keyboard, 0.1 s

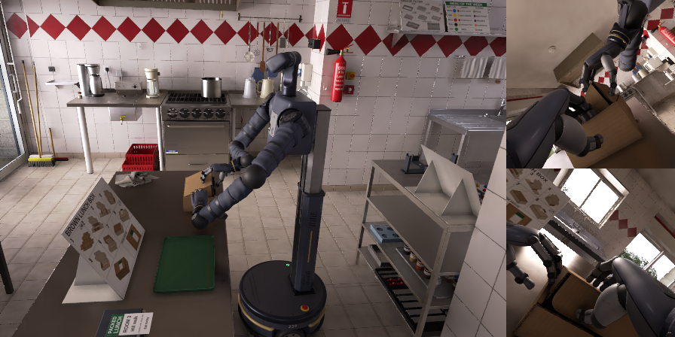R -194 742 1597, -53 85 -7, -84 -53 -11, 48, tips 14 13 125, 22 76 125, 4 76 125, -13 74 122, -27 74 109. L -212 793 1508, -12 56 82, 7 83 -55, 32, tips 15 -23 125, 21 -71 126, 4 -70 126, -13 -70 122, -28 -73 109. Base. Camera 1740, 1 38 93, 100 -3 0

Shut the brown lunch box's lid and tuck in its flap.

R> d3 f3 w1 z4 thumb 1 -3 0 index 0 3 0 middle 0 3 0 ring 0 3 0 little 0 3 0 L> x15 index 0 1 0
